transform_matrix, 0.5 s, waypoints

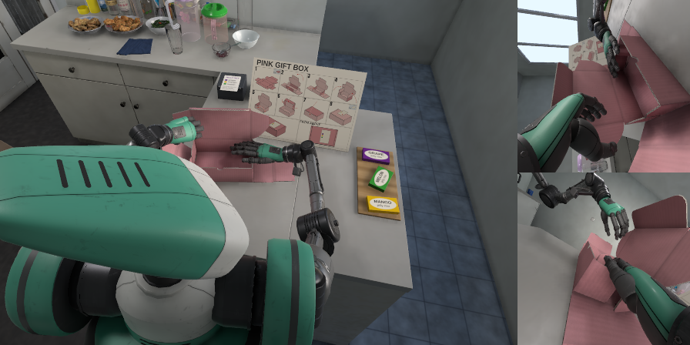R 615 -94 806, -4 56 -83, 16 82 54, 29, tips 54 104 74, 26 143 97, 4 153 102, -18 144 98, -40 122 86. L 615 132 950, 69 23 -68, -37 93 -6, 55, tips 15 -12 124, 21 -81 125, 4 -82 125, -13 -82 121, -28 -84 109. Base. Camera -132 -155 1672, 64 3 -76, 7 -100 2
right matrix: -0.986 0.163 -0.041 0.615 0.113 0.822 0.558 -0.094 0.125 0.545 -0.829 0.806; gripper: 0.029; thumb: 0.054 0.104 0.074; index: 0.026 0.143 0.097; middle: 0.004 0.153 0.102; ring: -0.018 0.144 0.098; little: -0.040 0.122 0.086
left matrix: -0.617 -0.369 0.695 0.615 -0.294 0.927 0.231 0.132 -0.730 -0.062 -0.681 0.950; gripper: 0.055; thumb: 0.015 -0.012 0.124; index: 0.021 -0.081 0.125; middle: 0.004 -0.082 0.125; ring: -0.013 -0.082 0.121; little: -0.028 -0.084 0.109
base: 0.000 0.000 0.000

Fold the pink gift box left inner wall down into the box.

right matrix: -0.984 0.170 -0.049 0.615 0.115 0.826 0.552 -0.094 0.134 0.538 -0.832 0.795; gripper: 0.030; thumb: 0.055 0.103 0.077; middle: 0.004 0.153 0.103
left matrix: -0.821 -0.305 0.483 0.606 -0.368 0.929 -0.038 0.189 -0.437 -0.209 -0.875 0.943; thumb: 0.015 -0.011 0.124; ring: -0.013 -0.081 0.121
